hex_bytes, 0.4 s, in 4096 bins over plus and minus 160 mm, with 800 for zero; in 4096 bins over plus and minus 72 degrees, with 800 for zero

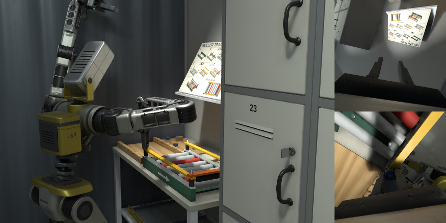R -108 440 1712, 0 100 0, -28 0 -96, 27. L -259 -207 1878, 93 28 -25, 22 13 97, 41. Camera 551, 0 16 99, 100 1 0

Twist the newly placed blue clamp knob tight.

7F58048008007FF805A56800800801800800800A15
